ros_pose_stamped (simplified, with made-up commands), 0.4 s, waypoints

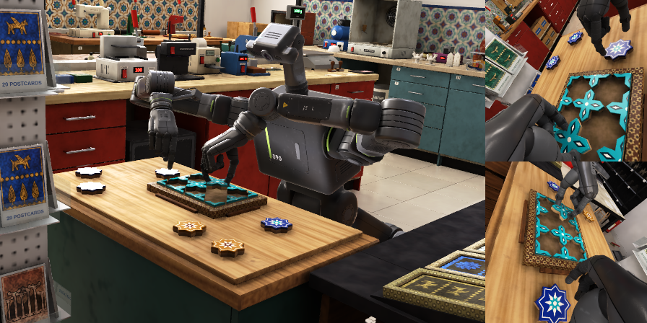R 466 -145 56, 0 0 -100, 51 86 1, 43, tips 15 7 125, 15 86 126, 6 43 74, -10 40 66, -21 39 60. L 496 85 66, 0 0 -100, -71 70 0, 17, tips 15 -24 124, 15 -67 126, 6 -45 62, -10 -42 56, -22 -42 51. Base. Camera 1459 1096 489, -69 -67 -26, -71 70 7
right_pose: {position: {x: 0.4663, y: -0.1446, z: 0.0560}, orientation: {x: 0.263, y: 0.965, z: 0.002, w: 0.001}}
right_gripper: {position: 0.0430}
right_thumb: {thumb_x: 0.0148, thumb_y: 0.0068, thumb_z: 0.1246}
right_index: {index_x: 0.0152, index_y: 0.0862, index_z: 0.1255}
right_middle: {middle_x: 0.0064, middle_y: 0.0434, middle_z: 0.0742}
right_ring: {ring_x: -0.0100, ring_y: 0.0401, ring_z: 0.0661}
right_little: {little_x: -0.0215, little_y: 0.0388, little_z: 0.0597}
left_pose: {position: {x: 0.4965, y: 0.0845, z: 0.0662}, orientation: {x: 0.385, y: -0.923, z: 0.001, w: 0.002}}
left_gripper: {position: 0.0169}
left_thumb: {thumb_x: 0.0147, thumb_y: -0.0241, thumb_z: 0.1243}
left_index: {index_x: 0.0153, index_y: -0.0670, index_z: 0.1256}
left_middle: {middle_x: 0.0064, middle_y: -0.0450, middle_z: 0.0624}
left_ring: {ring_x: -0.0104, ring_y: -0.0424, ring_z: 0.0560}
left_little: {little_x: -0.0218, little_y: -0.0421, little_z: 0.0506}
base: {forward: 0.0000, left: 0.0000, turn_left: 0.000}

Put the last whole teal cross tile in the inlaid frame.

right_pose: {position: {x: 0.4662, y: -0.1439, z: 0.0336}, orientation: {x: 0.263, y: 0.965, z: 0.002, w: 0.001}}
right_gripper: {position: 0.0382}
right_thumb: {thumb_x: 0.0148, thumb_y: 0.0108, thumb_z: 0.1246}
right_index: {index_x: 0.0152, index_y: 0.0822, index_z: 0.1255}
right_middle: {middle_x: 0.0057, middle_y: 0.0433, middle_z: 0.0747}
right_ring: {ring_x: -0.0100, ring_y: 0.0401, ring_z: 0.0662}
right_little: {little_x: -0.0212, little_y: 0.0389, little_z: 0.0598}
left_pose: {position: {x: 0.4978, y: 0.0837, z: 0.0450}, orientation: {x: 0.388, y: -0.922, z: 0.001, w: -0.001}}
left_gripper: {position: 0.0026}
left_thumb: {thumb_x: 0.0148, thumb_y: -0.0281, thumb_z: 0.1233}
left_index: {index_x: 0.0153, index_y: -0.0630, index_z: 0.1246}
left_middle: {middle_x: 0.0064, middle_y: -0.0450, middle_z: 0.0623}
left_ring: {ring_x: -0.0106, ring_y: -0.0426, ring_z: 0.0558}
left_little: {little_x: -0.0210, little_y: -0.0413, little_z: 0.0512}
base: {forward: -0.0001, left: 0.0000, turn_left: 0.000}
